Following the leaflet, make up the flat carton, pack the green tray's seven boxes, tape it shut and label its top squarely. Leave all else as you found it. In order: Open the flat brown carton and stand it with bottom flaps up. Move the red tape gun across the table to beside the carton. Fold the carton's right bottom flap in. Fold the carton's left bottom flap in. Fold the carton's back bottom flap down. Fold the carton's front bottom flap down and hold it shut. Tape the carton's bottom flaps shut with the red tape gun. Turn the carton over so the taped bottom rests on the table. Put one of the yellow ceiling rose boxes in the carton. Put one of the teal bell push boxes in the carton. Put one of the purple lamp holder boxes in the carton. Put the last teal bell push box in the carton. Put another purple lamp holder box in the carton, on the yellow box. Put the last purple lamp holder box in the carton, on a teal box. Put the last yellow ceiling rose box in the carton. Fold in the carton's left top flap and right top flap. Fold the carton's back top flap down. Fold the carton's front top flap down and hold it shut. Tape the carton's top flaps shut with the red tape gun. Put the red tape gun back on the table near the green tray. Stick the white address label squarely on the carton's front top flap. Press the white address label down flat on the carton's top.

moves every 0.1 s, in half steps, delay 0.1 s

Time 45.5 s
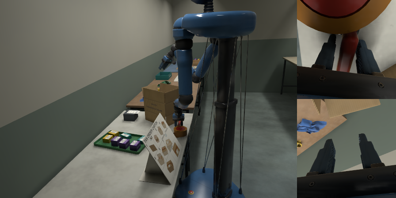C518 R524598768446579529434482427045e597613723 L552715687500600498404500526050e557623615

hold
hold
L500444497
R500500497 L501388499500502500540
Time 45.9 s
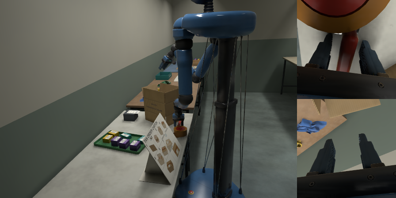C518 R524598768446579529434482427045e597613723 L552710687500600498404500526050e557623613

R506504489504494499500 L506366500501504493540
R510510479508486494500 L509366503506506486540
R513516473511482491500 L509368508508508480540
R514518469513480490500 L510368513513510479540
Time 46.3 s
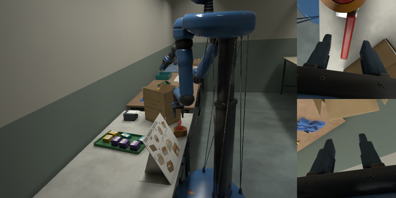C518 R525600764447579529440489420045e600615721 L553681688509600502405508531068e559622608

R514518469513478490500 L507366513520510480500
R515518467513478490500 L501366513528510480500
R517520463514476491500 L494366517535510484500
R517522460514474489500 L486370523540510488500
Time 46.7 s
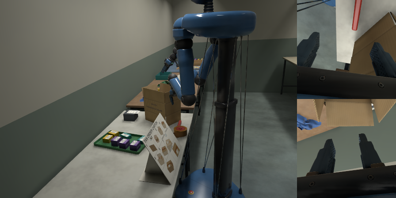C518 R529604757447580528455501411045e605618715 L553652691523595521409513540094e562622606

R520524457517472486500 L469382540541512493500
R521528456517470486491 L449400557540512497500
R521530456517468486500 L428430575531510503500
R520528457517468486500 L413460588521510507500
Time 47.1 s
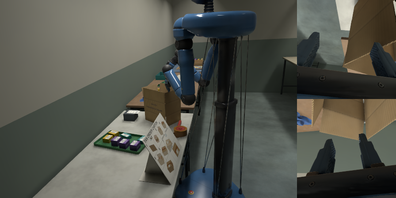C518 R533610747450582527477517404045e612621709 L543630703528585544413503550094e559623618

R520526460515470484500 L404486591510508510500
R521524462514472486500 L401500591501506513500
R521522462515472487500 L404506591494506514500
R521522459514470486500 L407508591490506516500
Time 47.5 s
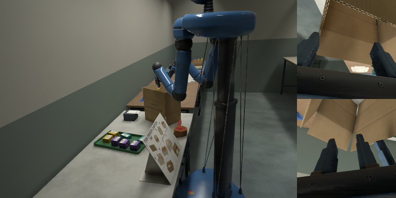C518 R538615738453584526501530405036e619622705 L522629723524586544417495555094e545621640

R527524453515466484500 L411506595485508521500
R529528450517464483500 L416504599479510527500
R528534449518460479500 L428502604475512531500
R529540450518456476500 L443502601472514531500
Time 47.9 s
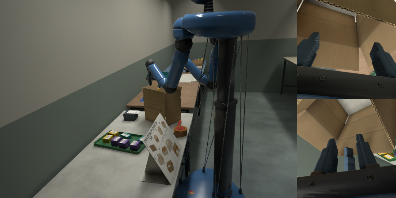C518 R543622727458587525532540414036e627623701 L504631744511595529423489563094e533610665

R524542462517462477500 L457502586470512524500
R514538474514472480500 L469504568472510514500
R507534482511478483500 L476506555472510509500
R504532487508480486500 L478506545475508506500
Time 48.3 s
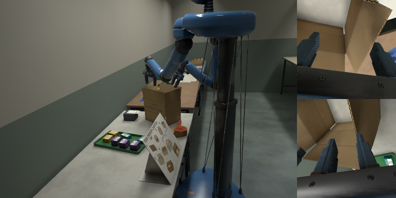C518 R547630721466590526557542429036e632624700 L496631761501600507430495572094e528592686

R501522493506488491500 L487502527483504503500
hold
hold
hold
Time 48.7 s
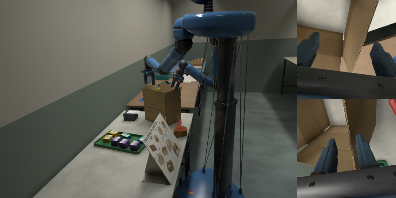C518 R547633720468591526562541434036e633624700 L494632764500600499432500573094e526584692

L501500499
hold
hold
R497498500 L499502501
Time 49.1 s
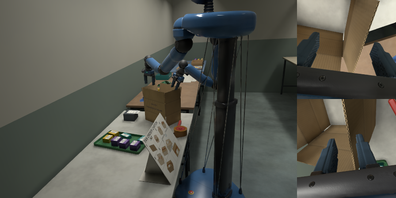C518 R547633720468591526562542434036e633624700 L495632764500600500432500573094e527585692

hold
hold
hold
R496530493499504490500 L499524496500502500500
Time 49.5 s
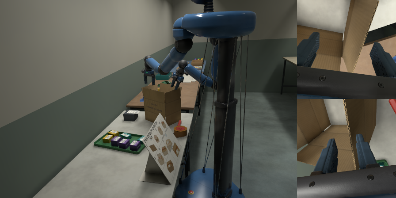C518 R547633720468591526562542433036e632624700 L494632764500600500432500573094e527584692

R491554489496508482500 L497548494501506499500
R487540499497508486500 L501546490
R483512514 L508528486
R478500526 L521508476
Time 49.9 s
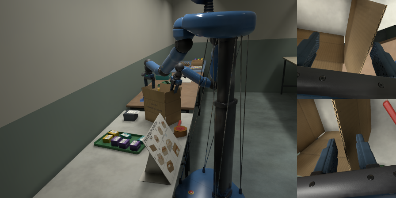C518 R544641720478594526562534430036e628623701 L495641762500600500434500575094e527588689

R472500531 L532494467
R472502531 L535492464
R475506528 L531496466
R476512527 L528500469
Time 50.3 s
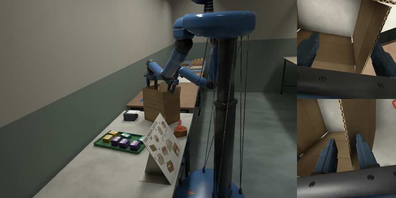C518 R538641727477594526562534430036e622623702 L501640755500600501434499575094e532597682

R476516527 L527506470
R478520526503502503500 L527510470501500501500
R479524524504504507500 L528514469506500503500
R485526521510510516500 L527520470
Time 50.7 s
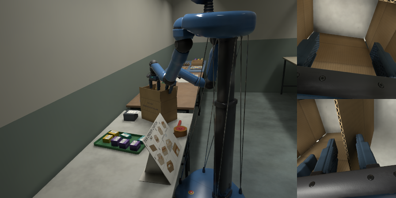C518 R533646732476593527561536429036e620623703 L507642748499600503434497575094e536605675

R490526518514518525500 L525524472
R496526513517520531500 L524526476496500499500
R500526508517520531500 L523530477494500497500
R500536508516520532500 L517536480
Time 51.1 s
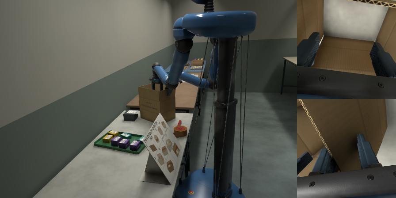C518 R533649734462583542542555428041e630623701 L513647742499600502434498575094e540609669

R499546513513520532500 L511542486496500499500
R496552516513518530500 L506544494
R492548520511516528500 L500548500499500499500
R496524510507510518500 L500548500
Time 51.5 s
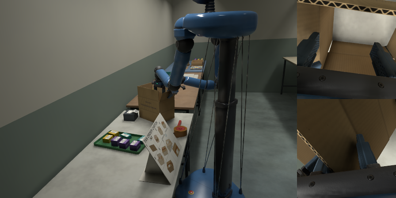C518 R533656735452569554520568430037e640623700 L516656739500600500434500575094e542612665

R507506496500506508464 L504542496
R534492474483514506500 L507528490
R559480457465524507500
R569472447458528509500
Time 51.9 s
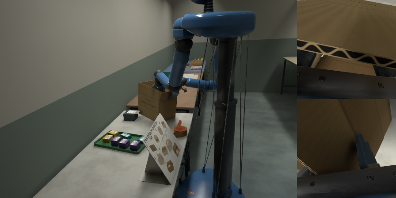C518 R540655730454574550509559420021e645623700 L516662738500600500434500575094e542613664

R570472446458530506500
R569472459458532506500
R566470473458532509500
R568474497458532509500
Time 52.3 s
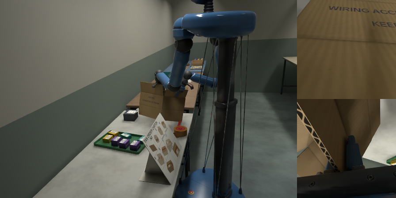C518 R554650721462587532490530405011e654621700 L516662739499600500433499574094e543613664

R568478519458534509500
R565480536459534507500
R560480548460534509500
R554480553462536510500
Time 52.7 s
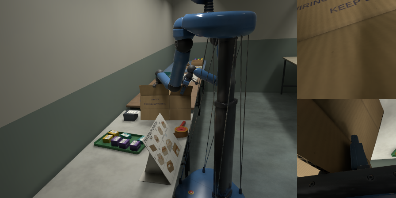C518 R567647726465593510472499404024e655620690 L517661739497600499432499573093e543613664

R554480556463538512500
R546480562463540512500
R531480571463544512500
R500480585468548510500
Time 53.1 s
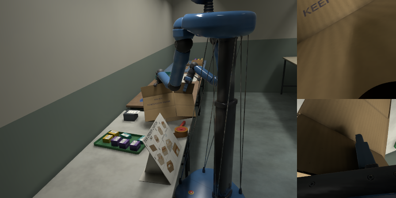C518 R574645736463592488460472413034e643622688 L517661740497600497429500570092e543612666

R462484601475550511500
R427488619480554511500
R402490631483560509500
R504500493501500499500 L500500500500500500500
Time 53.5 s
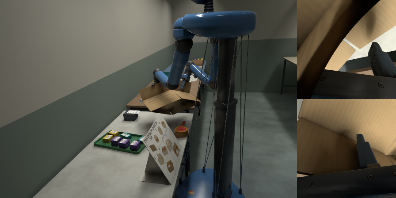C518 R568644747463589472462458418037e631623702 L513660742503600495425505566087e540609669

Re510500487 Le504504496
Re508510486 L506494500510512507495e511522483
Re503520497 L506502491507512504500e508532483
Re501518499 Le506526489
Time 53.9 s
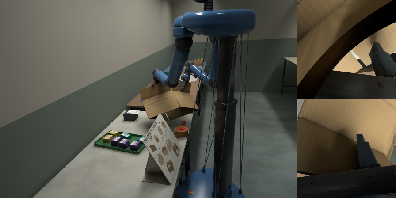C518 R569644744465589470466458416037e632621701 L513659742500600495424504565089e540607670

Re501518499 Le504524490
Re501518499 Le503524491
Re503518497 Le503522491
R503496506507522510500e515516476 Le501522493
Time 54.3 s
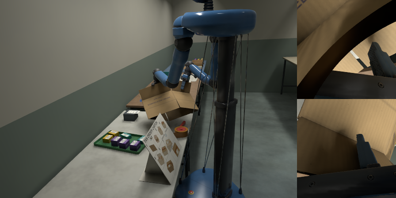C518 R569645745466589470465459416037e632621701 L513660742500600495425503566086e540607670

R504496504516528518500
R500494506518514518500 L501498493
R496490507518496513500
R494494503517486508500
